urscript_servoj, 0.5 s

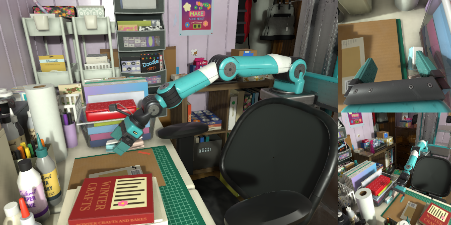R joints -9 78 40 8 16 -2, 997 -16 60, 72 -3 -70, 6 -99 10, 94. Torso joints 614. Camera 981 772 458, -21 -91 -35, -97 23 -2
servoj([-0.1575, 1.3676, 0.7063, 0.1476, 0.2747, -0.0431])
rq_move(0)
set_torso([0.614])

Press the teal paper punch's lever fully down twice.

servoj([-0.1577, 1.4018, 0.6807, 0.1466, 0.2683, -0.0407])
